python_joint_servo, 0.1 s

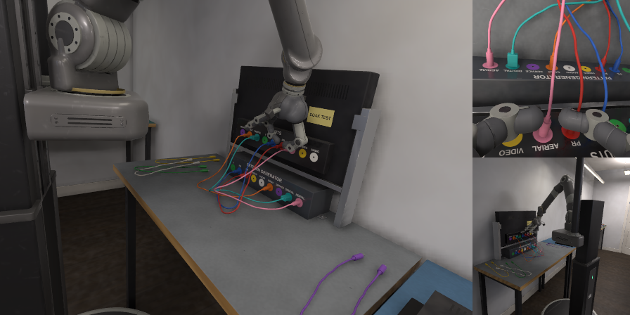R joints 39 31 36 117 -7 34 -127, 576 13 215, 17 30 -94, -33 91 24, 14, tips 0 -20 157, 30 125 157, 0 18 160, -30 124 157. Torso joints 851. Base. Camera 93 -637 391, 43 85 -28, 90 -42 11
arm.servo_j([0.683, 0.547, 0.631, 2.040, -0.115, 0.598, -2.212])
arm.gripper.move(0.014)
arm.move_thumb(0.000, -0.020, 0.157)
arm.move_index(0.030, 0.125, 0.157)
arm.move_middle(0.000, 0.018, 0.160)
arm.move_ring(-0.030, 0.124, 0.157)
torso.move(0.851)
base.move(0.000, 0.000, 0.000)

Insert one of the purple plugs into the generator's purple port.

arm.servo_j([0.769, 0.506, 0.653, 2.079, -0.107, 0.622, -2.267])
arm.gripper.move(0.017)
arm.move_thumb(0.000, -0.021, 0.158)
arm.move_index(0.030, 0.124, 0.157)
arm.move_middle(0.000, 0.019, 0.160)
